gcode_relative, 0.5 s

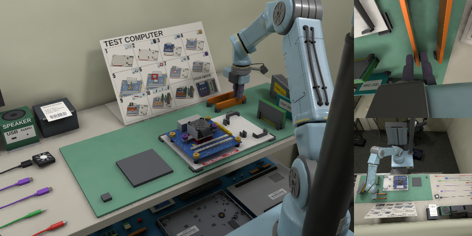R 585 -243 53, 0 0 -100, 100 -3 0, 15. Base. Camera -257 564 625, 73 -46 -50, -55 -84 -2

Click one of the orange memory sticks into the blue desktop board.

G91 G1 X1.7 Y0.2 Z-6.7
